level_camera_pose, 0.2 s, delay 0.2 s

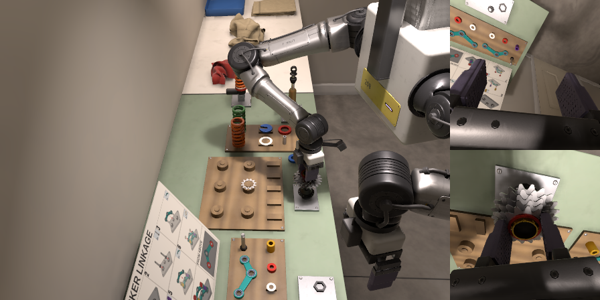R 209 923 973, 0 100 0, 29 0 -96, 41. L 203 607 424, 0 100 0, 19 0 -98, 94. Base. Camera 1040, -4 64 77, 100 6 0
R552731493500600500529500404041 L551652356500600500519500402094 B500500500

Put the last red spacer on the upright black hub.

R552731493500600500529500404056
